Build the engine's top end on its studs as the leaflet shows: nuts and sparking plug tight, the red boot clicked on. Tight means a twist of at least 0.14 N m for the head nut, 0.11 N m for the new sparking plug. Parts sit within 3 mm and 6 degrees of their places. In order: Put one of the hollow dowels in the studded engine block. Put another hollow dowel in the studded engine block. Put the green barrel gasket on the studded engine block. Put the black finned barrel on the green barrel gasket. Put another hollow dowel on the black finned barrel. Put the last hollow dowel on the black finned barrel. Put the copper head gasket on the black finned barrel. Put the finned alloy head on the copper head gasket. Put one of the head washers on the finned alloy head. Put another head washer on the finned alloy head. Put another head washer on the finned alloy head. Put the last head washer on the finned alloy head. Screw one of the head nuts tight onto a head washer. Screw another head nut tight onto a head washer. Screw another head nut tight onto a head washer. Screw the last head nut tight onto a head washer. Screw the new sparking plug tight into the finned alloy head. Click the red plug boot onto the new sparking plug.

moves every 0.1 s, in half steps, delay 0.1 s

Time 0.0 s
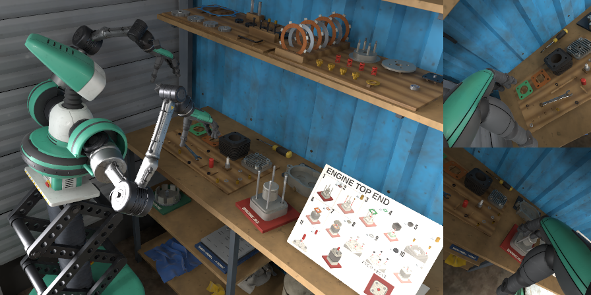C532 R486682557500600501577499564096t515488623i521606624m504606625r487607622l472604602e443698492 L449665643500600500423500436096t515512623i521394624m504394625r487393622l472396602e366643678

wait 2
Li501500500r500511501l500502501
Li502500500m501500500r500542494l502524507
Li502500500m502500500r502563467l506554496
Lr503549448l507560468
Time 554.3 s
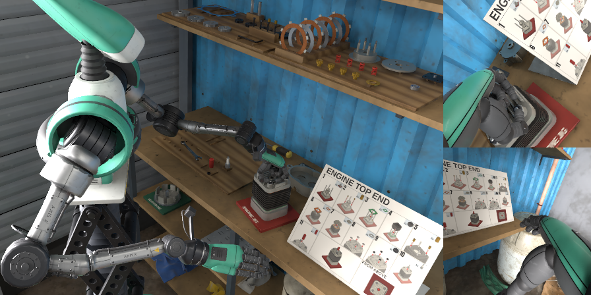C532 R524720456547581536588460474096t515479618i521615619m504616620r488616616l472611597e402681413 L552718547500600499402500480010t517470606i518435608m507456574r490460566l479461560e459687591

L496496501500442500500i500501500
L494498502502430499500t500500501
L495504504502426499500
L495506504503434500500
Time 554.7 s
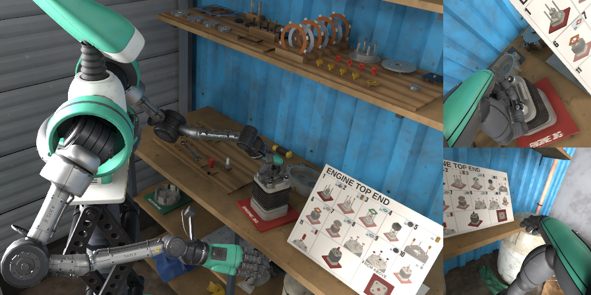C532 R524720456547581536588460474096t515479618i521615619m504616620r488616616l472611597e402681413 L551718548501600499421500438010t517471607i518436608m507456574r490460566l479461560e461687581

L495508504501448502500
L497504503500466500500
L498502501502484499500
hold
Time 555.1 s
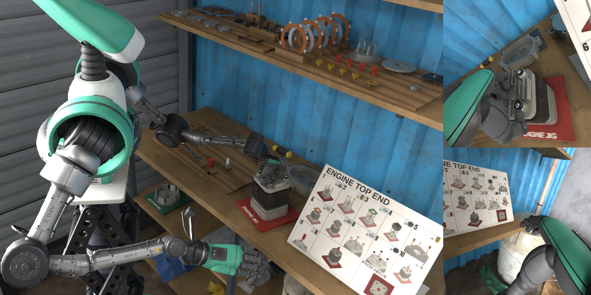C532 R525720456547581536588460474096t515479618i521615619m504616620r488616616l472611597e402681413 L550719548501600500440500420009t517471607i518436608m507456574r490460566l479461560e464686574

hold
hold
L502500499500498503500t500499499i500501499
Lt501496498i501504498m500500499r500500499l500500499
Lt500498500i500503500m499500500r500499500l500501500
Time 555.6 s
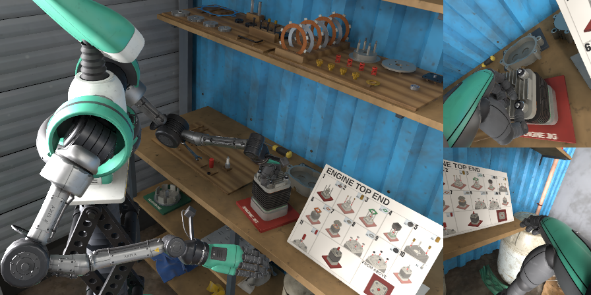C532 R524720456547581536588460474096t515479618i521615619m504616620r488616616l472611597e402681413 L551719548500600500441500419009t517470606i518437608m507456574r490460566l479461560e464686573

L498502501t500496501i500504501r500500501
Li500504501r500500501l500500501
L500500500t500497500i501505500
Lt500500499i500502499
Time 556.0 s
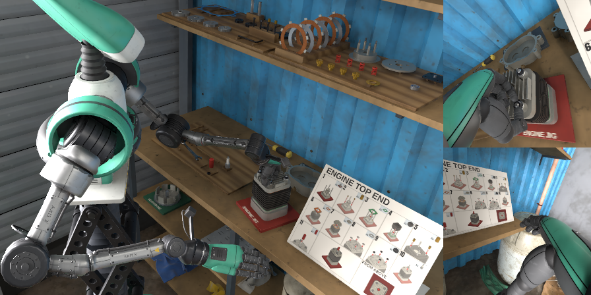C532 R524720456547581536588460474096t515479618i521615619m504616620r488616616l472611597e402681413 L550720548500600500441500419002t518466607i518441609m506456574r490460566l478461560e464686573

Lt501494496i502508495m500500499r500500498l501500498
Lt502486491i503514490m501500497r500500497
Lt502482489i504518487r500500497l501500497
Lt502482489m500500497r500500497l501500497
L500500500t502481488i504520487m500500497r500500497
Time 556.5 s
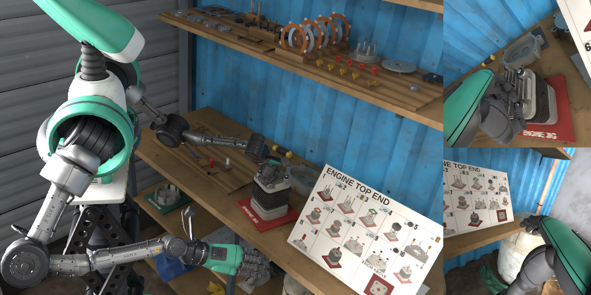C532 R524720456547581536588460474096t515479618i521615619m504616620r488616616l472611597e402681413 L551720548500600500441500419001t518465606i518442608m507456571r490460563l479461557e464686573

L500502500m500500497r500500497l500500498
L500504500m500500497r500500497l500500498
L500506500
L500508500m500500497r500499497l500499498
hold
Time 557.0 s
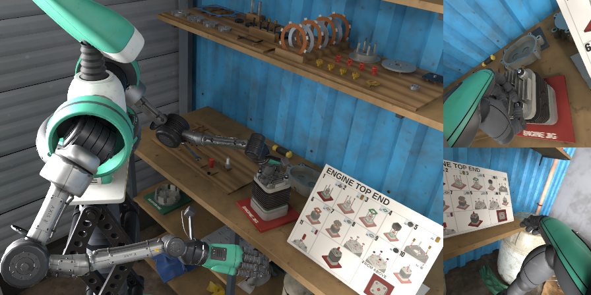C532 R524720456547581536588460474096t515479618i521615619m504616620r488616616l472611597e402681413 L551720548500600500441500419001t518465606i519442608m506456566r491460559l479461554e464686573

Lt503481488m500500497l500499498
Lm500499498r499499499
hold
hold
L500508500501514502500m500499499r500499499l500499499e496502520
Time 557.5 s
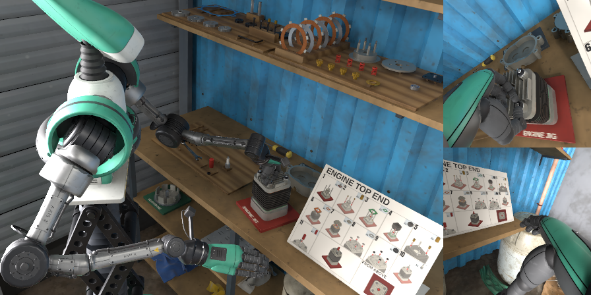C532 R524720456547581536588460474096t515479618i521615619m504616620r488616616l472611597e402681413 L550720548500600500441500419002t518465606i519442608m506455563r490459557l479460552e464686573

L500508500501530502500
L500510500498536501500
L500510500498536501500
L501510502500538503500
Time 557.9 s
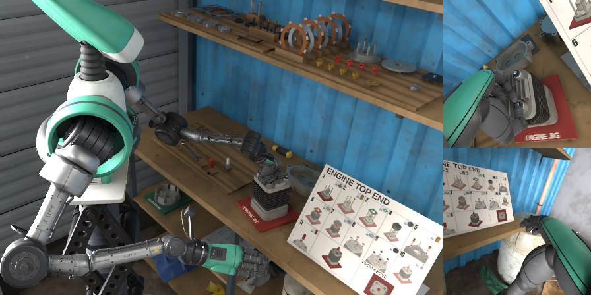C532 R524719456547581536588460474096t515479618i521615619m504616620r488616616l472611597e402681413 L550720548500600500427500432002t519465606i518442608m506454562r490458556l478459551e463687578

L501510502501536502500
L500510500500524500500
hold
hold
